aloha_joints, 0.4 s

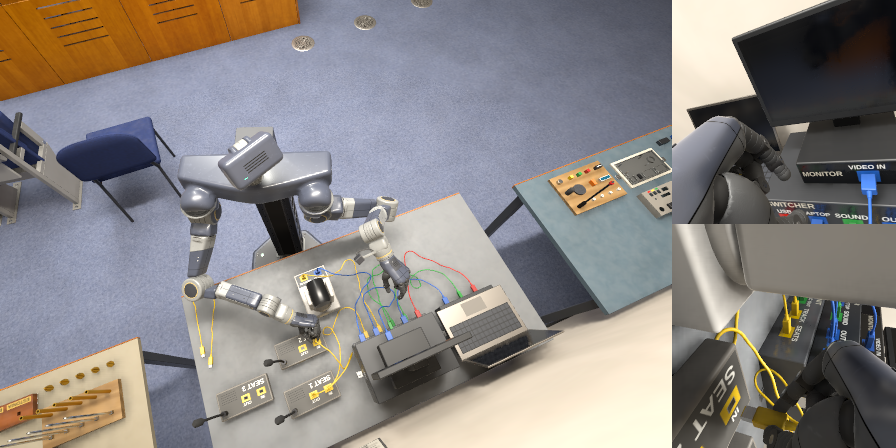R joints 7 58 -77 82 48 -36 -56, 524 183 90, 74 27 -62, -35 94 0, 4, tips 15 32 124, 16 57 125, 7 45 63, -10 43 56, -22 42 51. L joints 95 72 -48 121 51 -89 56, 412 471 315, 47 2 -88, -61 -72 -34, 16, tips 15 -25 124, 16 -69 125, 6 -43 74, -10 -40 66, -22 -39 59. Torso joints 550. Base. Camera 687 261 1477, -43 2 -90, 4 100 0
[1.650, 1.249, -0.829, 2.109, 0.895, -1.553, 0.974, 0.17, 0.015, -0.025, 0.124, 0.016, -0.069, 0.125, 0.006, -0.043, 0.074, -0.010, -0.040, 0.066, -0.022, -0.039, 0.059, 0.126, 1.004, -1.344, 1.431, 0.841, -0.632, -0.982, 0.04, 0.015, 0.032, 0.124, 0.016, 0.057, 0.125, 0.007, 0.045, 0.063, -0.010, 0.043, 0.056, -0.022, 0.042, 0.051, 0.550, 0.000, 0.000, 0.000]

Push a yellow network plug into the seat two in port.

[1.650, 1.250, -0.829, 2.109, 0.895, -1.553, 0.974, 0.17, 0.015, -0.025, 0.124, 0.015, -0.069, 0.125, 0.006, -0.043, 0.074, -0.010, -0.040, 0.066, -0.021, -0.039, 0.059, 0.112, 0.985, -1.345, 1.411, 0.815, -0.612, -0.976, 0.00, 0.017, 0.051, 0.117, 0.019, 0.038, 0.117, 0.006, 0.044, 0.064, -0.011, 0.043, 0.055, -0.021, 0.041, 0.052, 0.550, 0.000, 0.000, 0.000]
